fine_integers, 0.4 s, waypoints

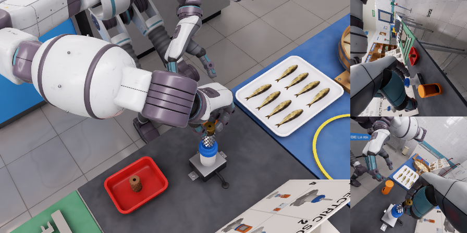R 736 -257 205, 1 1 -100, -8 100 1, 15, tips 21 39 153, 30 76 154, 6 73 154. L 585 -166 161, 70 9 -71, -13 99 0, 74, tips 21 -10 153, 30 -105 154, 5 -105 154. Camera 1086 -565 890, -50 31 -81, 60 80 -6
73578,-25698,20456,-1246,31337,122,1536,2118,3895,15324,3007,7606,15414,592,7336,15370,58482,-16641,16076,-1554,23568,573,7448,2123,-1040,15303,3006,-10548,15432,533,-10507,15427

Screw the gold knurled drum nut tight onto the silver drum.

73626,-25726,19561,4469,31066,-16,69,2165,5509,14828,2907,6606,15114,628,6865,15197,58601,-16668,16002,-1548,23584,556,7472,2124,-1055,15300,3001,-10500,15432,535,-10530,15431
